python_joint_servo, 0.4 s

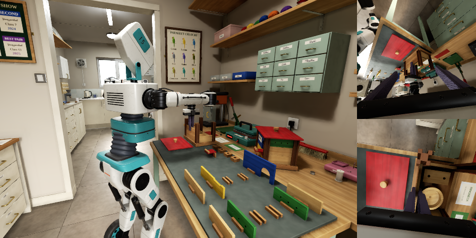R joints 88 32 -90 90 -92 89 1, 499 -143 900, 0 0 -100, 85 -53 0, 8. L joints 126 60 -118 104 141 -54 -48, 478 137 1095, 17 -71 -68, 97 23 0, 128. Torso joints 350. Base. Camera -559 -839 1240, 77 60 -20, 62 -79 0
right.servo_j([1.539, 0.552, -1.575, 1.569, -1.601, 1.550, 0.009])
right.gripper.move(0.008)
left.servo_j([2.205, 1.041, -2.066, 1.823, 2.454, -0.936, -0.830])
left.gripper.move(0.128)
torso.move(0.350)
base.move(0.000, 0.000, 0.000)

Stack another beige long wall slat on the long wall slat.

right.servo_j([1.540, 0.554, -1.574, 1.569, -1.599, 1.550, 0.008])
right.gripper.move(0.022)
